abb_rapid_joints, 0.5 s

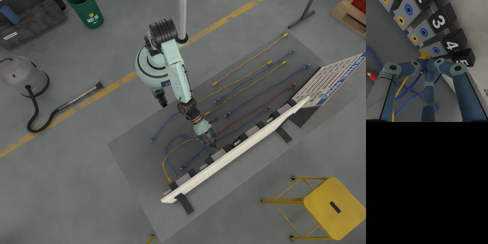R joints 10 23 113 -38 -23 96, 622 -60 971, 81 9 -59, 31 -90 30, 5, tips 0 -11 145, 6 3 142, -9 11 147. Torso joints 243. Base. Camera 844 -285 2083, -35 13 -93, 54 84 -8
MoveAbsJ [10.4,23.3,113.1,-38.0,-23.4,95.8], vmax, fine, tool0;
g_MoveTo 4.8;
Set_thumb [0.0,-10.6,144.8];
Set_index [5.6,2.9,142.3];
Set_middle [-9.1,11.0,146.6];
Set_torso [243.4];
Set_base [0.0,0.0,0.0];

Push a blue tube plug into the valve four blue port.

MoveAbsJ [10.2,24.4,111.6,-38.2,-23.3,96.3], vmax, fine, tool0;
g_MoveTo 0.0;
Set_thumb [0.0,-5.6,142.3];
Set_index [7.6,2.9,143.5];
Set_middle [-5.1,5.0,143.6];
Set_base [-0.1,0.0,0.0];
